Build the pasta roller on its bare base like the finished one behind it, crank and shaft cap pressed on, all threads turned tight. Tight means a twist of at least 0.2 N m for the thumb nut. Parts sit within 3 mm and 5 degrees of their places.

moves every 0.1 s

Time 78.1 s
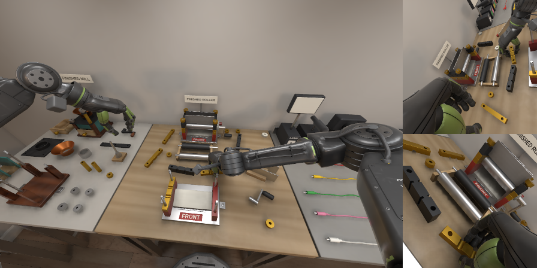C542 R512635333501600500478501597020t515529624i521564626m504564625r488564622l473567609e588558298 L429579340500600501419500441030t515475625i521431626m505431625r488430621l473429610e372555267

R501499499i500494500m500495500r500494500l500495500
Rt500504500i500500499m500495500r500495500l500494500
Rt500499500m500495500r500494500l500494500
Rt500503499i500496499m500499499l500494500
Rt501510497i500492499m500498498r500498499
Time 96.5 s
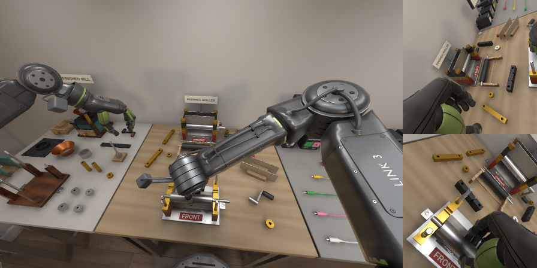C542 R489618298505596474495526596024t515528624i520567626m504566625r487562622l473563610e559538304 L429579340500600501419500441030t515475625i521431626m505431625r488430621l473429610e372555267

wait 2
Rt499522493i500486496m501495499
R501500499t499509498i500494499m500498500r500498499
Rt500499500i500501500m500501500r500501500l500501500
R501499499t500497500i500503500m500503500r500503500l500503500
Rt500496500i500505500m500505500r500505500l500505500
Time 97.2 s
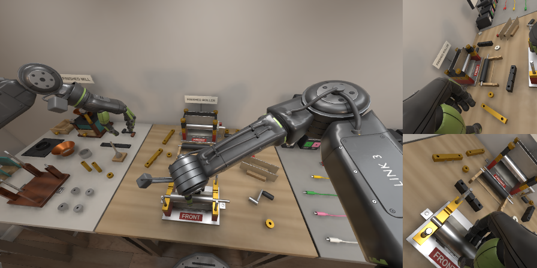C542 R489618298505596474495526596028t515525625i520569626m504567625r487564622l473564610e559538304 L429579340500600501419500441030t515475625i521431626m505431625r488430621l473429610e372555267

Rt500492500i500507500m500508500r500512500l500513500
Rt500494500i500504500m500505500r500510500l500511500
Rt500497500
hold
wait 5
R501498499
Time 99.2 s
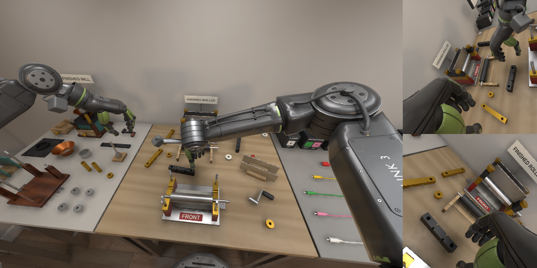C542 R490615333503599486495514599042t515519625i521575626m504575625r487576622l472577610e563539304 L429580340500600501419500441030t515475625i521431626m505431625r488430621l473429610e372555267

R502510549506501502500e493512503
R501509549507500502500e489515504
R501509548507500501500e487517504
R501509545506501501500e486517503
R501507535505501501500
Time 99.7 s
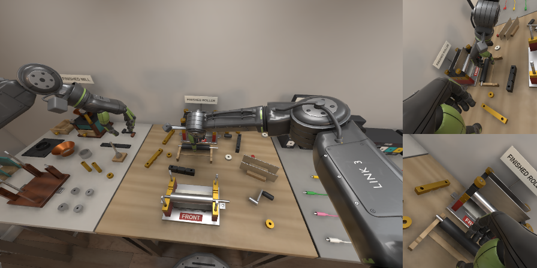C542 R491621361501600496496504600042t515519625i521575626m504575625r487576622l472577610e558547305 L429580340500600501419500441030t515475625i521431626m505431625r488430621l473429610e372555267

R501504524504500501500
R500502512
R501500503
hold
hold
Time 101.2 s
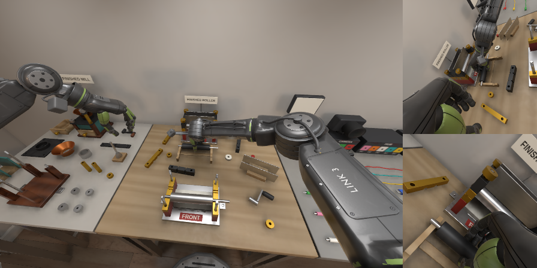C542 R491632368500600500496500600027t515525625i522567627m504566626r487567622l472571610e555556306 L429580340500600501419500441030t515475625i521431626m505431625r488430621l473429610e372555267

R501499498t500502500i499496499m500499500r500494500l500494500
Rt500513498i499489498m500498499r500493500l500491500
Rt501522494i500485496m500496498r500496499
Rt502529490i499482494m501494497r501495498
R501497499r501495498
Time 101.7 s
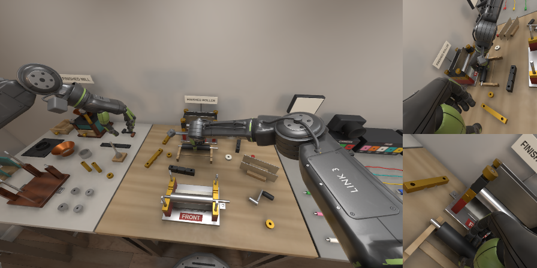C542 R491632368500600500496500600024t516526625i521566626m504565625r487563622l472561610e555556306 L429580340500600501419500441030t515475625i521431626m505431625r488430621l473429610e372555267

R501489499m500494498e498492500 Le500501501
R501479499e500487500
R500471493498500500500e504484499
R500468483493500501500e506482499
R501469472488500501500e508480498
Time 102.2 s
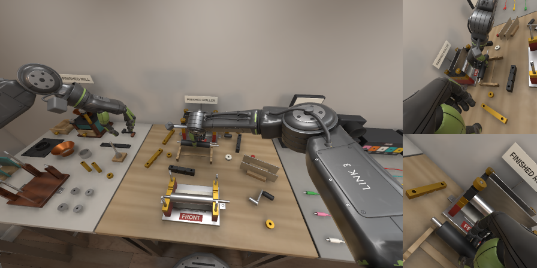C542 R490622364500600495496505600024t516527625i520566626m503565625r487562622l472561610e557549305 L429580339500600501419500441030t515475625i521431626m505431625r488430621l473429610e372555266

R502471463484501501500
R501472459482501501500
R501472459481500501500
R500472458481500502500
R501472459482500502500e506491498
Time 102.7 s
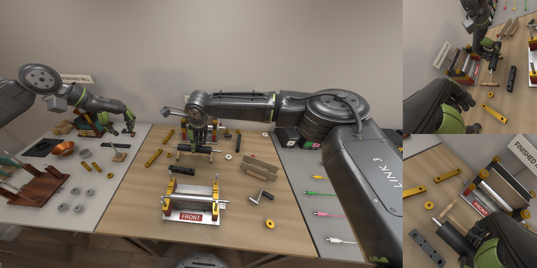C542 R490607342497593463497536593024t516527624i520566626m503565625r487562622l472561610e563541304 L429579340500600501419500441030t515475625i521431626m505431625r488430621l473429610e372555267

R501473458482500501500t500526491i500481494m501493497e503490498
R501474458481500501500e503493498
R501476458481500502500e504497499
R501480459481501502500e504502500
R501497460482501501500e505510501
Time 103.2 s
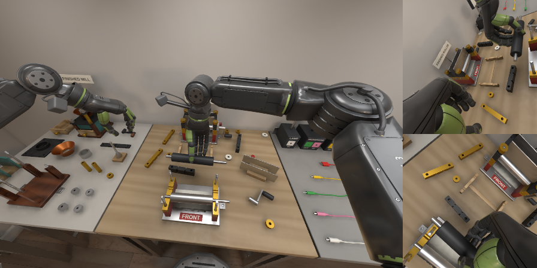C542 R490594319494575434496565575024t516527624i521566626m504565625r487562622l472561610e567538303 L429580340500600501419500441030t515475625i521431626m505431625r488430621l473429610e372555267

R501518463483500501500e503519503
R501532472488500501500
R501538484493500501500
R501533493
R501522497499500500500
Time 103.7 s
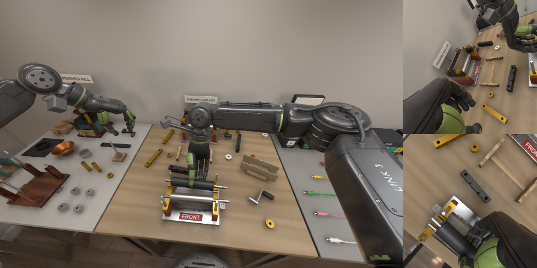C542 R490609306493561421495579562024t516527624i521566626m504565625r487562622l472561610e568550304 L429579340500600501419500441030t515475625i521431626m505431625r488430621l473429610e372555267

R501510499
R501502499
hold
hold
hold
R501500500
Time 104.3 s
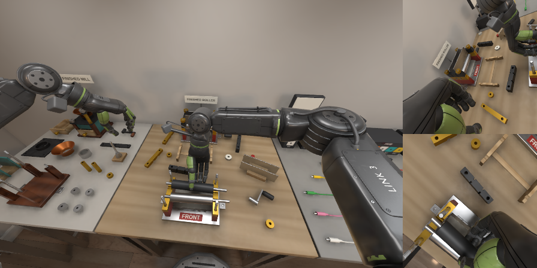C542 R490612306493561421495579562024t516527624i521566626m504565625r487562622l472561610e568551305 L429579340500600501419500441030t515475625i521431626m505431625r488430621l473429610e372555267

R500503500500499500500
R500504500500498501500
R500504500500498501500
R501503500
R501503499500498500500
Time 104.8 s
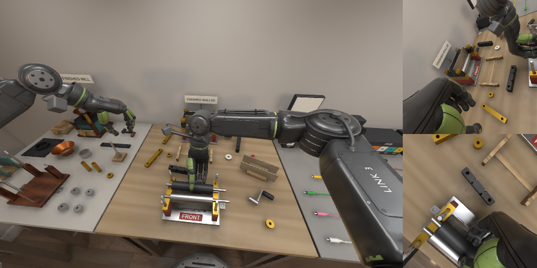C542 R490615306495561421493579561024t516527624i521566626m504565625r487562622l472561610e568553305 L429579340500600501419500441030t515475625i521431626m505431625r488430621l473429610e372555267

R501504499
R500504499t499526491i500482494
R501504499
R501503499
R501503499
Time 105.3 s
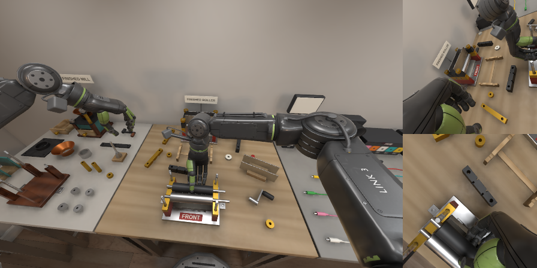C542 R490618306496561421492579561024t515527624i521566626m504565625r487563622l472561610e567555305 L429579340500600501419500441030t515475625i521431626m505431625r488430621l473429610e372555267

R501503499
R501502499
hold
hold
hold
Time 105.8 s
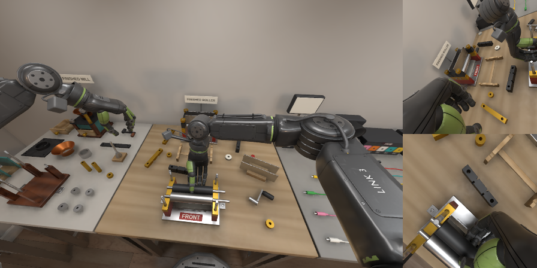C542 R490619306496561421492579561024t515527624i521566626m504565625r487562622l472561610e567556305 L429579340500600501419500441030t515475625i521431626m505431625r488430621l473429610e372555267

hold
Rt499521493i500486496m500495498 L502504500500504500500t500501500i500499500m499499500r500499500l500499500
R501499499t500508498i500494499m500498499r500498499 L504509502500508500500
Rt500499500i500501500m500501500r500501500l500501500 L506515504500512500500
Rt500497500i500503500m500503500r500503500l500503500 L506519505500515500500t500501500m500499500
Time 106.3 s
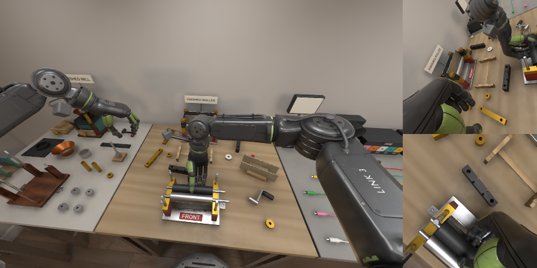C542 R490619306496561421492579561027t516525625i522568627m504566625r487563622l472561610e567556305 L431585341500600500412500453031t515476625i521430626m504430626r488429621l473428610e373557269

Rt500496500i500505500m500505500r500505500l500506500 L506520506500517500500
R501498500t499493500i500509499m500509500r500512500l499515500 L506521506500517500500
R502492507t499495500i499506499m500506500r500510500l500513500 L507521505500518500500
R504484515501500500500t500498500i499502499r500506500e498490500 L508521505501518500500
R513476518503499500500l501503499e504484499 L507521506501517500500
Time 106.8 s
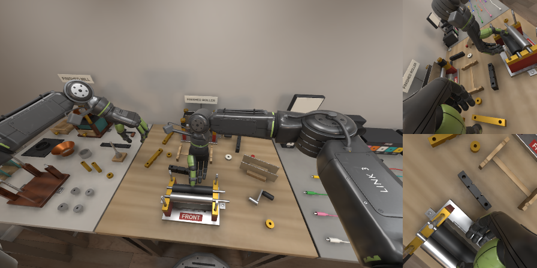C542 R491614311496562422492578562040t515519625i521575625m504574625r487575622l472576610e566554305 L434597345500600501401501485032t515477625i521430626m504429626r488429621l472428610e378562277

R523470516506497501500t500501500i500499500e516480496 L507521506500517500500
R533467510509496502500 L507521506500518500500
R539466504511496502500 L507521506500518500500e516507518
R542468501512496502500 L507521505500517501500
R544470501512495501500 L507520506501517501500
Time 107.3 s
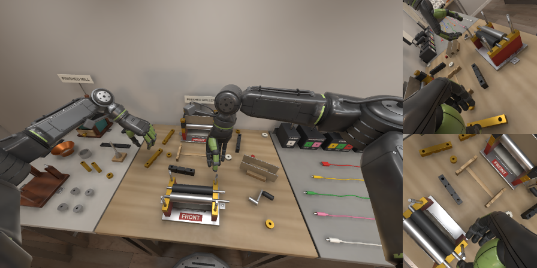C542 R510598316499576435485564575039t515520625i521574625m504574625r487575622l472577609e583542299 L437610349500600500402500519032t515477625i521430626m504429626r488429621l472428610e386566287

R546473502512494501500 L506522506501518500500
R546477504513494502500e541490473 L506521506500517500500
R548482505513495502500e541494470 L506520506500516500500
R550486505513495502500e540500467 L506518505501515500500
R551488505514494502500e539505464 L505514504501512501500
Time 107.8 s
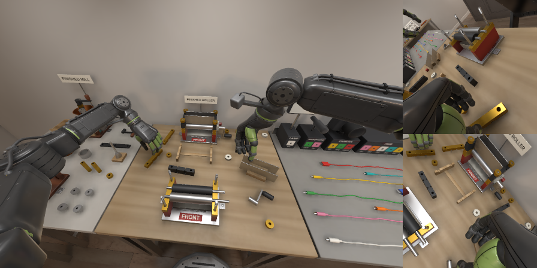C542 R537588320502590456474543587039t515520625i521574625m504574625r487575622l472577609e607538283 L440621353501600500412501548032t515477625i521430626m504429626r488429621l472428610e397571297

R551490505514494501500e536507462 L503508502500508501500
R550490506514494502500 L502502500500504500500
R550491506514494502500
R550491506514495502500 L500499499
R550491506514495502500
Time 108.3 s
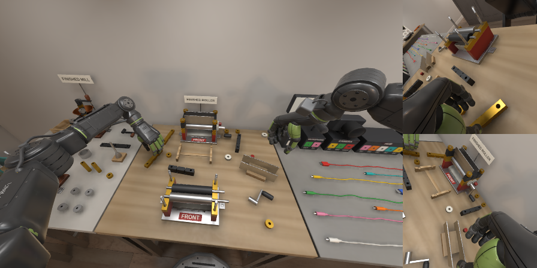C542 R564584325501598482463517591039t515520625i521574625m504574625r487575622l472577609e624544260 L440623354501600500415500552032t515477625i521430626m504429626r488429621l472428610e400572299

R548492505513495501500
R544492505512495501500
R533494504509496501500
R522496503506497501500
R510497501
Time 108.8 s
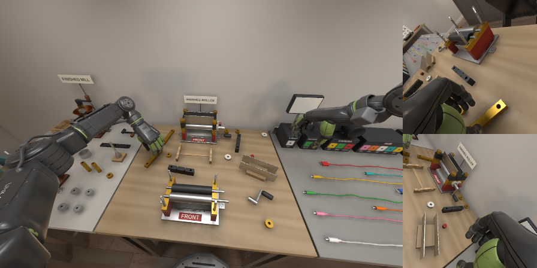C542 R583581329500600499457501590039t515520625i521574625m504574625r487575622l472577609e630550244 L440623354500600500415500552032t515477625i521430626m504429626r488429621l472428610e400572300

R502498499501500500500
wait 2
R499499499
hold
R498499499 L499500499
R497499499 L498500499
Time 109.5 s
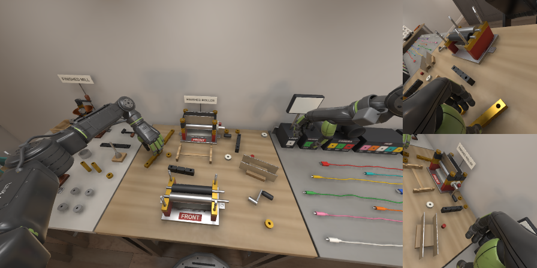C542 R583581329500600500457500590039t515520625i521574625m504574625r487575622l472577609e631550243 L440623354501600500415500552032t515477625i521430626m504429626r488429621l472428610e400572299

hold
hold
hold
L500507499
L500514499
L499517499
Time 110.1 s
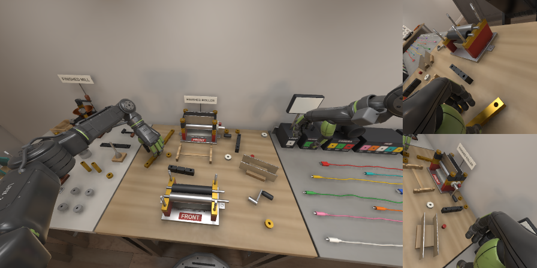C542 R583581329500600500457500590039t515520625i521574625m504574625r487575622l472577609e631550243 L440627354501600500415500552032t515477625i521430626m504429626r488429621l472428610e400573299

L499515499500499500500t500494500i500506500m500506500r500505500l500505500
L499513499
L500510499i500507500m500506500l500505500
L500506499t500495500i500507500m500506500r500505500l500506500
Lt500496500i500507500m500506500l500506500
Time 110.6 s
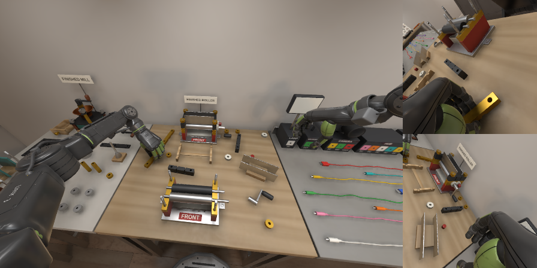C542 R583581329500600500457500590039t515520625i521574625m504574625r487575622l472577609e631550243 L440634354501600500414500551019t515470625i521437626m504437626r488435621l472434610e402576299

Lt500496500i500502500m500506500r500505500l500506500
Lt500500499i500500499m500506500r500505500l500506500
Lt500495498i500506498m500501499r500509500l500507500
Lt501488497i499510498m500502498
Lt502481495i499512497m501503498
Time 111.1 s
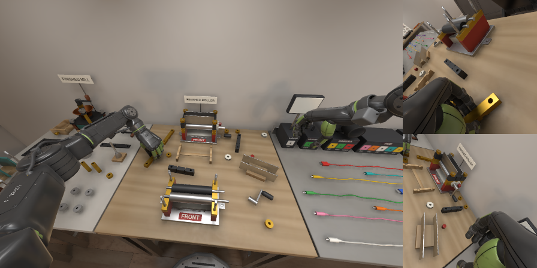C542 R583581329500600500457500590039t515520625i521574625m504574625r487575622l472577609e631550243 L439634354500600500414500551015t515470624i521440626m504441625r488444622l472444610e402576299

Lt502480494m501504498
L500497498
L500489499i500511496r500503498
L501478498r500504498
L509468492500499500500t501481494e490486496
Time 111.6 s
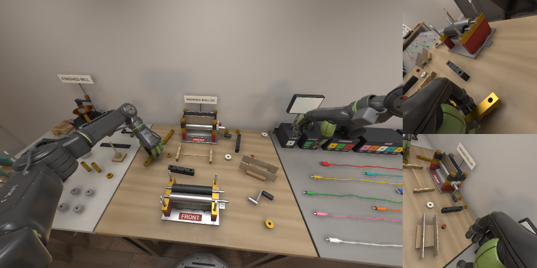C542 R583581328500600499457500590039t515520625i521574625m504574625r487575622l472577609e631550243 L440629354500600500414500551013t516469625i521440626m505442625r487445622l472445610e401575299

L518462485500497500500e486484494
L524459480501496500500
L528459476501496500500
L529461476500496500500
L529461476500496500500
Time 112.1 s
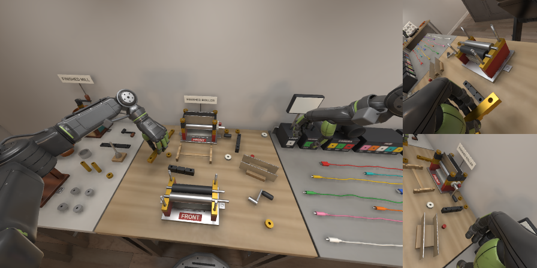C542 R583581328500600500457500590039t515520625i521574625m504574625r487575622l472577609e631550243 L453608344500600501411499546013t516469625i522440626m505442625r487445622l472445610e394567296

L530460476500496500500
L530461475500496500500e500485502
L532464474501495500500e503486504
L534469472501495500500e506487506
L537477469500495500500t500481494m500502499r501503499e509489508
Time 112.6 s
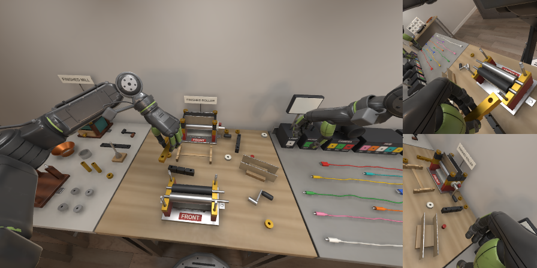C542 R583581329500600500457500590039t515520625i521574625m504574625r487575622l472577609e631550243 L471589330499600503408498538013t516469625i522440626m505442625r487445622l472445610e394560297

L539485467500494500500e511491509
Re500496499 L541493467501494500500
L541501467501494500500
L540507467501494499500
L539511467501494499500
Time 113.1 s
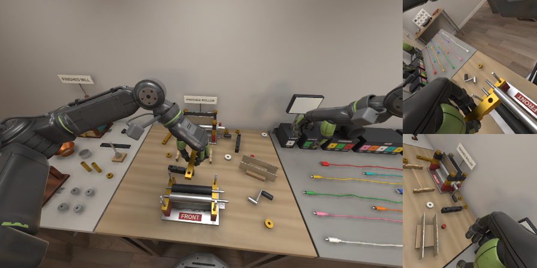C542 R583581329499600500457500590039t515520625i521574625m504574625r487575622l472577609e630549243 L493588313498600504404497528013t516469625i522440626m505441625r487444622l472445610e402557303

L538512468501495500500
L535512471500495500500
L523512480500496500500
L511512489
L503508495
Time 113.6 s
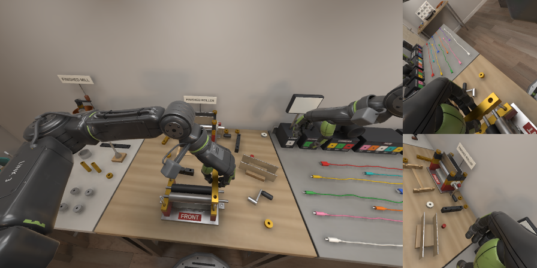C542 R582581329499600500457500590039t515520625i521574625m504574625r487575622l472577609e630549243 L509595300497600505402496520013t516469625i522440626m505441625r487444622l472445610e413558309

Lt499481494r501505498
hold
hold
hold
L500501499501500499500
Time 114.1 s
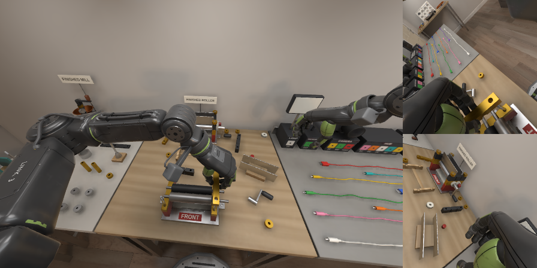C542 R582581329500600500457500590039t515520625i521574625m504574625r487575622l472577609e630549243 L509596300497600505402496520013t515469625i522440626m505441625r488444622l472445610e414558309

L500503499
L499504499
L499504499
L499504499501500500500
L499503499
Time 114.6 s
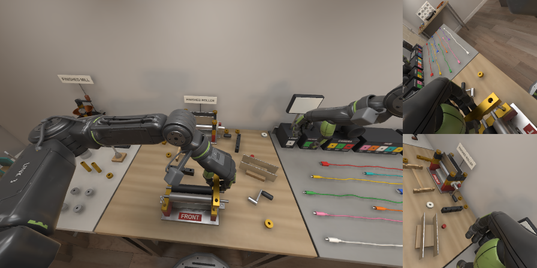C542 R583581329499600500457500590039t515520625i521574625m504574625r487575622l472577609e630549243 L510599300498600506402496520013t515469625i522440626m505441625r488444622l472445610e413560309

L499503499
L499504499
L499505499
L499504498
L499504498
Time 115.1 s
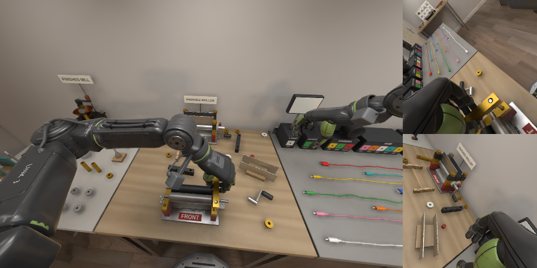C542 R582581329499600500457500590039t515520625i521574625m504574625r487575622l472577609e630549243 L510602300498600506402496520013t515469625i522440626m505441625r488444622l472445610e413562308

L499504499
L498504499499500499500m499502500
L498503500
hold
hold
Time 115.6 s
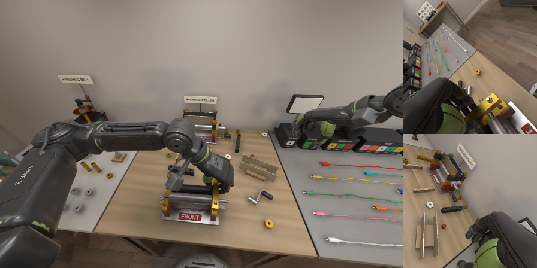C542 R582581329499600500457500590039t515520625i521574625m504574625r487575622l472577609e630549243 L510605300498600505402497520013t515469625i522440626m503441626r488444622l472445610e413564308

hold
L499506499498499499500
L498514500496499498500
L498515500497500498500e496509497
L498511499
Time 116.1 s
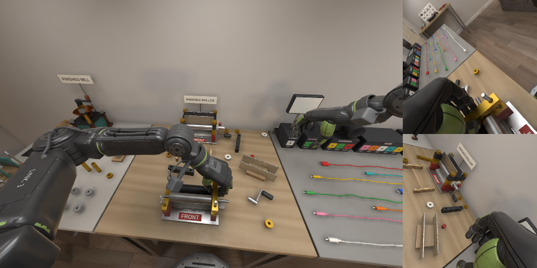C542 R582581329500600500457500590039t515520625i521574625m504574625r487575622l472577609e630549243 L510610300501600501402500520013t515469625i522440626m503441626r488444622l472445610e411567307

L499508499
L499506499t500486495i499508497m500501499r500504498
L499503499t500495499i500503499m500501500r500501499
Lt500501500i500499500m500499500r500499500l500499500
Lt499503500i500497500m500497500r500497500l500496500
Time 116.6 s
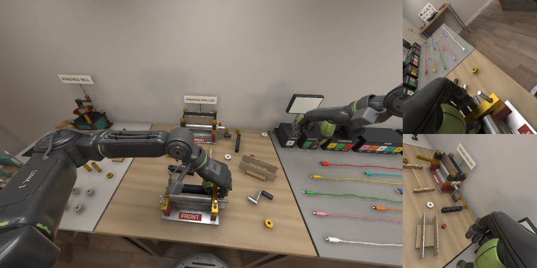C542 R583581329499600500457500590039t515520625i521574625m504574625r487575622l472577609e630549243 L510612301501600501402500520015t516470625i522439626m503441626r487443622l472445610e411569307

Lt499505500i500495500m500495500r500495500l500494500
Lt498510500i500490499m500490500r500487500l500488500
Lt498510500i500493499m500492500r500489500l500491500
Lt498509500l500492500
Lt497507500i499500500m501499500l500494500
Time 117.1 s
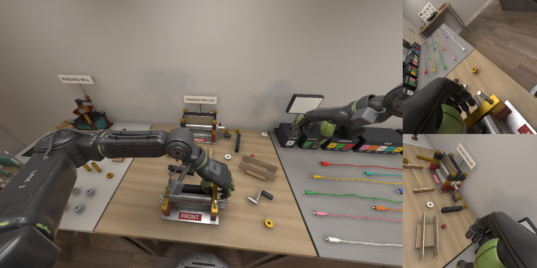C542 R582581329499600500457500590039t515520625i521574625m504574625r487575622l472577609e630549244 L510613301500600501402500520032t517477624i522430625m503431626r487431622l472432610e411569307

hold
hold
Lt496504500
hold
Lt496503501
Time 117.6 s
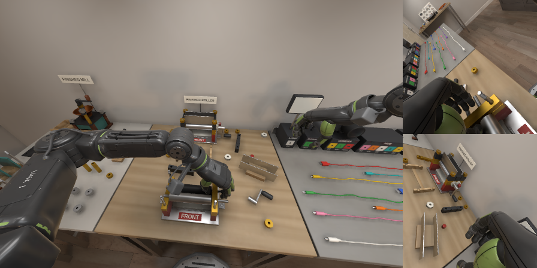C542 R582581329499600500457500590039t515520625i521574625m504574625r487575622l472577609e630549244 L510612301500600501402500520033t515478624i521431625m504431626r487430622l472428610e411569307

hold
L499499500t498499501i500501500m500501500r500501500l500501500
L499492500500499500500t499499500i500502500m500502500
L499482499500497500500t500492499i500505499m500503499
L499474498500491500500t502485496i500508498m500504498
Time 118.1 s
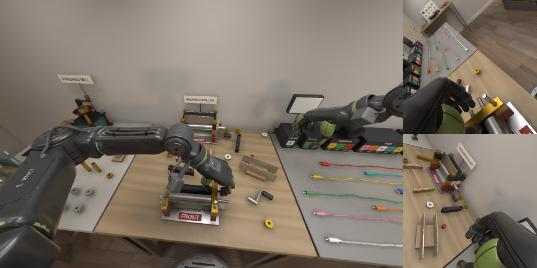C542 R582581329500600499457500590039t515520625i521574625m504574625r487575622l472577609e630549243 L510607300500600501401500516025t515474624i521434625m504433625r487431622l472429610e411567307

L499471498500485500500t500498500i500499500m500499500
L499470499500482499500t500503501
L498471500500482499500
L497476503500482500500
L495480506500482500500
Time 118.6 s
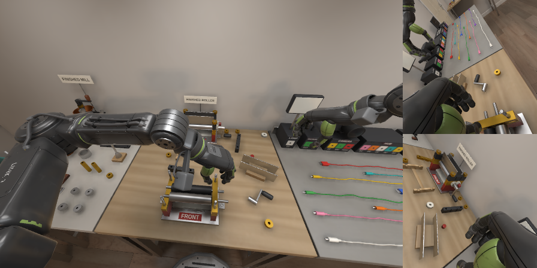C542 R583581329499600500457500590039t515520625i521574625m504574625r487575622l472577609e630549243 L509593302501600501402501482027t515474624i521432625m504432625r487431622l472429610e410557307

L492487509500482500500
L490493512500481500500e495490497
L487498516500481500500e493494496
Re500501501 L485503519500482500500e491500495
L484508522500482500500e492503495
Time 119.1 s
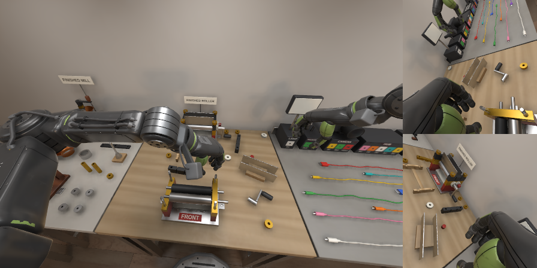C542 R582582329499600500457500590039t515520625i521574625m504574625r487575622l472577609e630549243 L503592311500600501414501449027t515474624i521432625m504432625r487431622l472429610e406554305

L484509522500481500500e491502495
L484508522500481500500e493502496
L483509522500482501500
L484507523501482500500
L483510523501482500500
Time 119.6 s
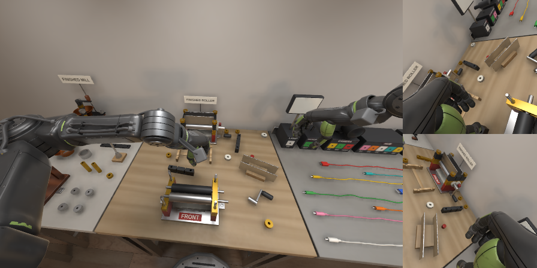C542 R583581329499600500457500590039t515520625i521574625m504574625r487575622l472577609e630550243 L495597322500600501435501424027t515474624i521432625m504432625r487431622l472429610e402556303

L483509522500482500500
L484508522500481500500
L484508522501481500500
L484508522501482500500
L483509522500482501500
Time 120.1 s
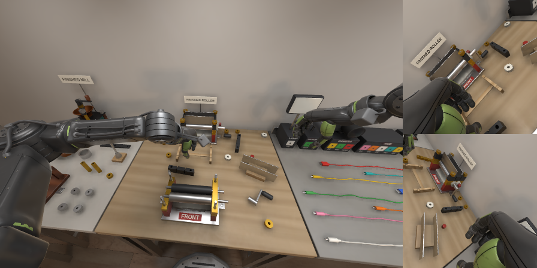C542 R583581329499600500457500590039t515520625i521574625m504574625r487575622l472577609e630550243 L485602336500600501469501405027t515474624i521432625m504432625r487431622l472429610e401559302

L483509523500482501500
L484508522500482500500
L484508522501482500500e503502502
L484509522501481500500e504500503
L484508523500481500500e507503504
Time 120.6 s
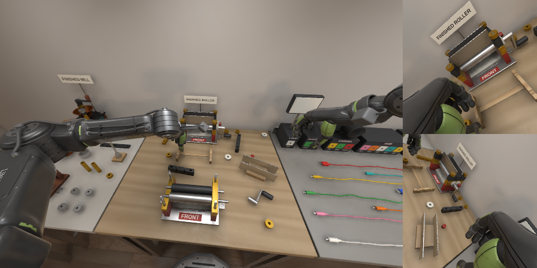C542 R583581329500600500457500590039t515520625i521574625m504574625r487575622l472577609e630549243 L477607349500600501504501400027t515474624i521432625m504432625r487431622l472429610e403560303

L484508523500482500500e508506504
L484508522501482500500e508505504
L483509522501481500500
L483508522500482500500
L484507523500482500500
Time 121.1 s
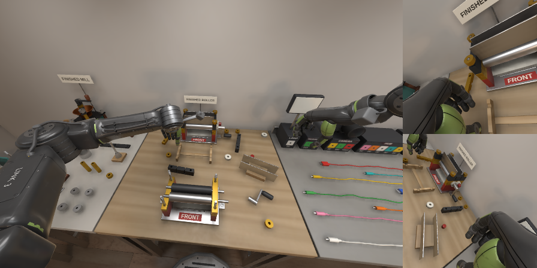C542 R583581329500600500457500590039t515520625i521574625m504574625r487575622l472577609e630550243 L468612362500600500538500408027t515474624i521432625m504432625r487431622l472429610e407563305

L484508523501482500500
L484509522501481500500
L484508522500481500500
L483508523500482501500
L483508523501482501500e519501507
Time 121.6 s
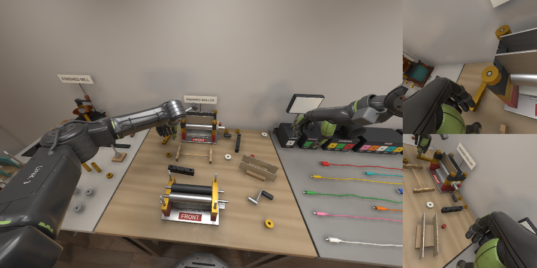C542 R583581329500600500457500590039t515520625i521574625m504574625r487575622l472577609e630550243 L459618375500600500568500427027t515474624i521432625m504432625r487431622l472429610e415566308

L484508522501482500500
L484507522501482500500
L484508521501482500500
L485507521501483500500
L488505516501487500500
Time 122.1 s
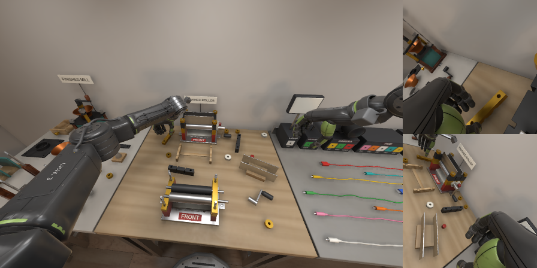C542 R583581328500600500457500590039t515520625i521574625m504574625r487575622l472577609e630550243 L451623387500600500588500453027t515474624i521432625m504432625r487431622l472429610e428568312

L491503510501491500500
L494501505
L497499501500499500500
hold
hold
